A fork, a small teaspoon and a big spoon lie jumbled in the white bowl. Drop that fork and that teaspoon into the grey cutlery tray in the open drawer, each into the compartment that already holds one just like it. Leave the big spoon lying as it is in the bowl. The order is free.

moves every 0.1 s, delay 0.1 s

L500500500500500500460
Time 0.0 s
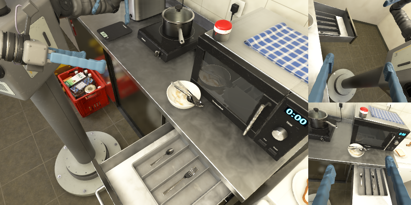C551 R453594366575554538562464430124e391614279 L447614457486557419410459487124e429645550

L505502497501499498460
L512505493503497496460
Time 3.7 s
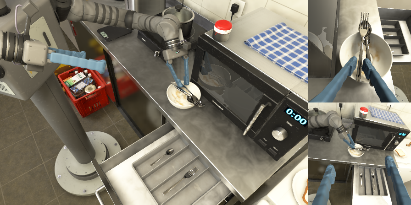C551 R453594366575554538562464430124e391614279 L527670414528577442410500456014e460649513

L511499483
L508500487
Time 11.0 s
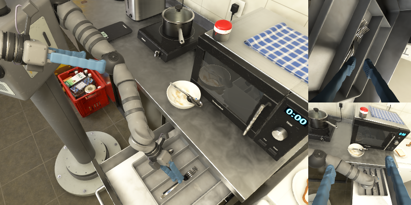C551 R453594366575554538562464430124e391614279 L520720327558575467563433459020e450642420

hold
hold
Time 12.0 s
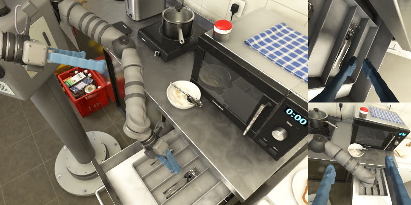C551 R453594366575554539562464430124e391614279 L517701332558573465559432456015e464629433

L508447550508514491500e528451558
L508448551508514491500e522452558
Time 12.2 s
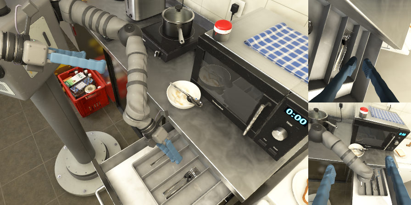C551 R453594366575554539562464430124e391614279 L518692339560572464552431449015e470621442

L508448552508514491500
L507448552508514491500
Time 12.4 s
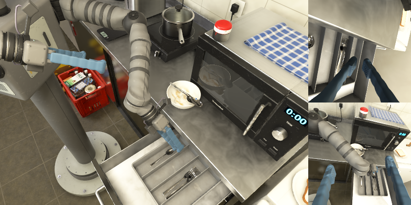C551 R453594366575554539562464430124e391614279 L519684347561570462544431442015e474613451

L508449553509515490500
L508450553509515490500e502457561
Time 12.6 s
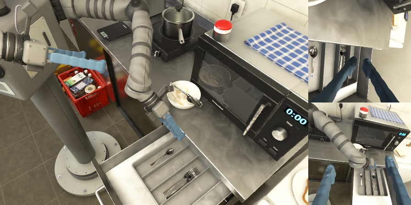C551 R453594366575554539562464430124e391614279 L520675356561568461535432436015e476606461

L508453555510517489500e497459563
L508456555510518488500e493463564
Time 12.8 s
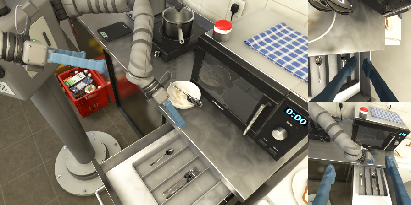C551 R453594366575554539562464430124e391614279 L521667365562567459526433430015e477599471

L507464553510518488500e490471562
L506471548510518487500e488478557
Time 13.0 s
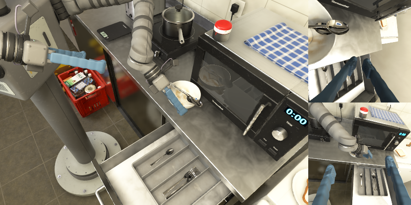C551 R453594366575554539562464430124e391614279 L522659374562565456514436424015e476593482

L505480542510519487500e487484550
L505486537510519487500
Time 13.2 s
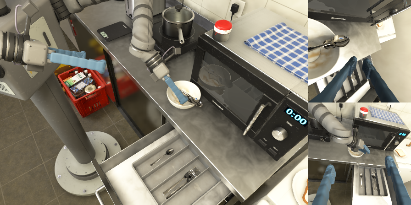C551 R453594366575554539562464430124e391614279 L523654382562563454502440420015e474589492

L504492534510519487500
L504497532510519488500
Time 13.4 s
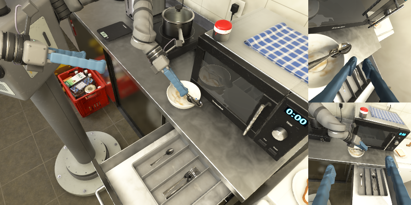C551 R453594366575554539562464430124e391614279 L524651389561561450488445417015e471586500

L503502530510519487500
L503505528510519487500
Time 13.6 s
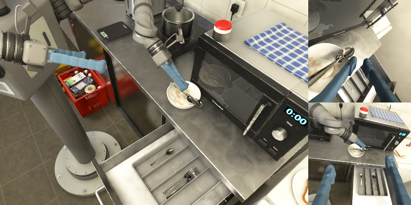C551 R453594366575554539562464430124e391614279 L524650394560560447475451416015e469586506

L502509527510518487500
L502511526510518487500e490513530
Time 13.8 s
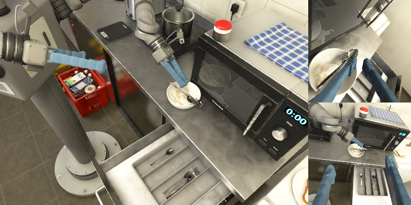C551 R453594366575554539562464430124e391614279 L525651399559559444463459417015e467586512

L502513525510518487500e490520531
L502515525510519487500e489522530
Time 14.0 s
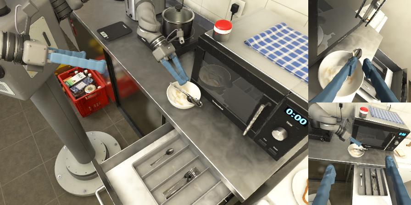C551 R453594366575554539562464430124e391614279 L525652403557558442451467419015e465587517

L502515525510519487500e488516527
L502514525510519487500e488512524
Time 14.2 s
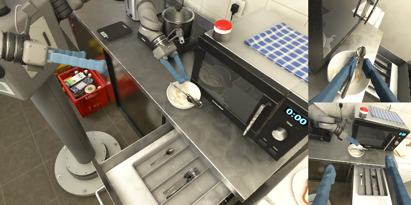C551 R453594366575554538562464430124e391614279 L525655407555557439441475423015e464591522

L502513524510517488500e489509521
L502512522508515489500e490507517
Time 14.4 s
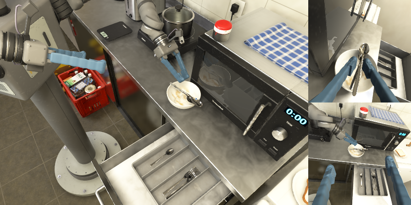C551 R453594366575554538562464430124e391614279 L525657411552557437431485429015e461593526

L501509516506512492500e492505512
L501506511504509494500e495503508
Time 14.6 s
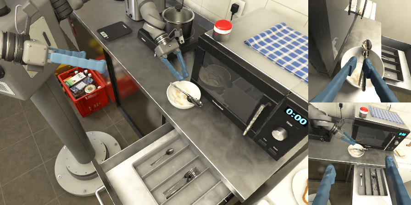C551 R453594366575554538562464430124e391614279 L526659415550557435424493435015e460595529

L501504506503505497500e497501504
hold
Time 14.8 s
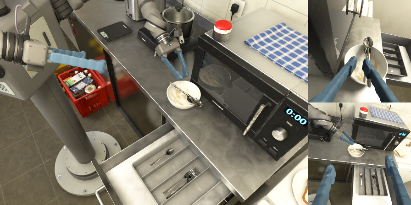C551 R453594366575554538562464430124e391614279 L526661417549557434420498440015e458595531

hold
L500500500
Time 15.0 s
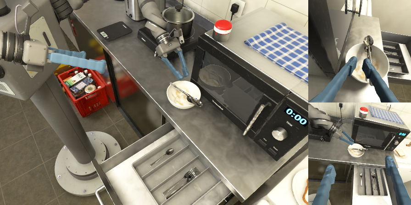C551 R453594366575554538562464430124e391614279 L526661418548557434419500441015e458595531

hold
hold
L501506498
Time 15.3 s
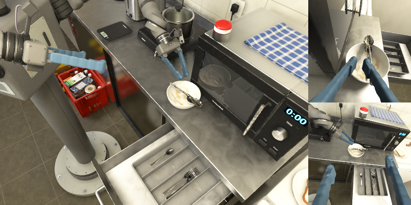C551 R453594366575554538562464430124e391614279 L526661418548557434419500441015e458595531

L502512496500501500500
L503519493
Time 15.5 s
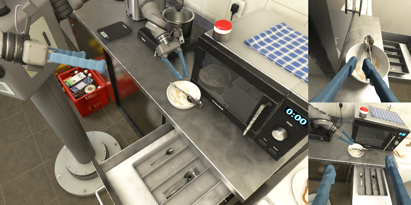C551 R453594366575554538562464430124e391614279 L526662418548558434419500441015e458595531

L504520492
L502517492
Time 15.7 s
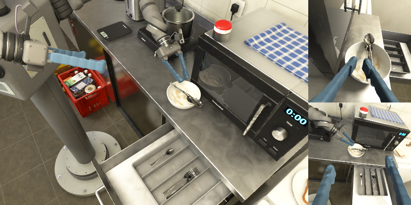C551 R453594366575554538562464430124e391614279 L527665417547558433419500442015e459597530

L499512492
L495507493
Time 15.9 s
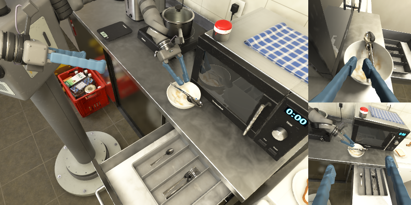C551 R453594366575554538562464430124e391614279 L527668415547558433419500442015e461600529

L491503493
L488501492
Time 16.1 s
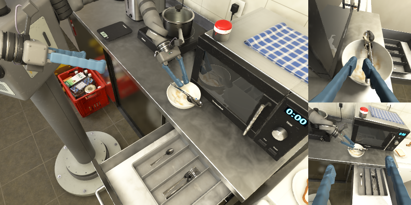C551 R453594366575554538562464430124e391614279 L526669414547558433419499442015e461601528

L487500491
L488500491
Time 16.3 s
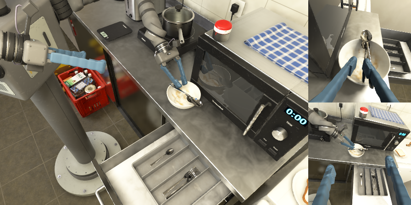C551 R453594366575554538562464430124e391614279 L524669413547558433419500442015e461603528

L490500493
L493503495
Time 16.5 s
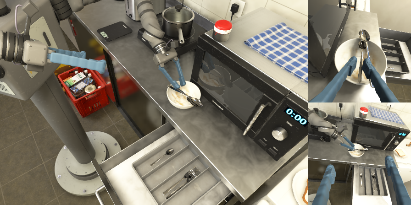C551 R453594366575554538562464430124e391614279 L522669411547558433419500442015e462604528

L497506498
L500509500
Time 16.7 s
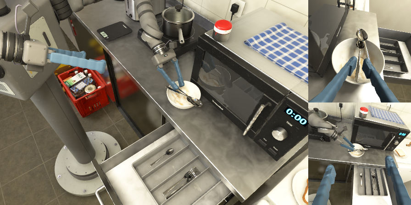C551 R453594366575554538562464430124e391614279 L521670411548558433419500442015e462605528

L501511501e501505499
L501509501e501504499
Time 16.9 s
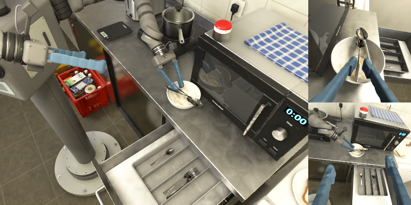C551 R453594366575554538562464430124e391614279 L521671411547558433419500442015e462606528

L501507501e501503499
Le500502499
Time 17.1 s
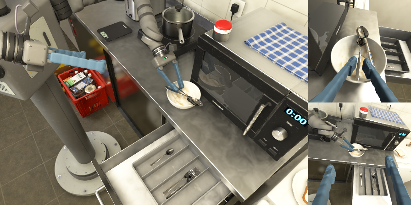C551 R453594366575554538562464430124e391614279 L521673411547557433419500442015e462606527

hold
L500501500
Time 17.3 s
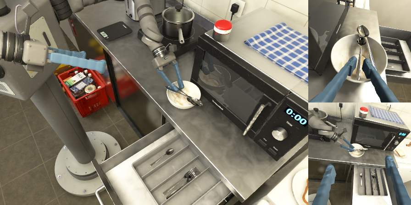C551 R453594366575554538562464430124e391614279 L522673411547557433419500442015e462607527

L500501500500500500485
hold
L500500500
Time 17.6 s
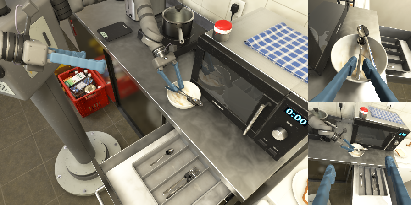C551 R453594366575554538562464430124e391614279 L522674411547557433419500442015e462607527

hold
hold
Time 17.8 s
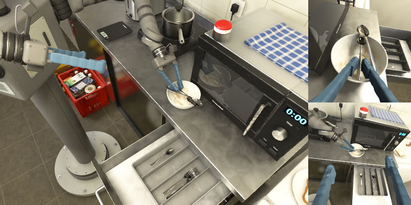C551 R453594366575554538562464430124e391614279 L522674411547557433419500442007e462607527

hold
L500499500501500500500
